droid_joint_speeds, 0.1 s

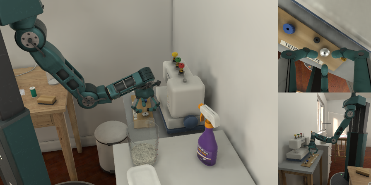R joints 39 23 87 41 -103 105, 457 -215 43, 0 0 -100, -68 -74 0, 41, tips 0 -29 136, 25 15 136, -25 15 136. Torso joints 626. Base. Camera -475 -979 909, 64 55 -53, 62 -78 -5

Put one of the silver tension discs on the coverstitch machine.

[-0.01, -0.03, -0.16, -0.03, 0.15, -0.12, 0.72, 0.000, 0.000, 0.000, 0.000, 0.000, 0.000, 0.000, 0.000, 0.000, 0.000, 0.000, 0.000, 0.00]
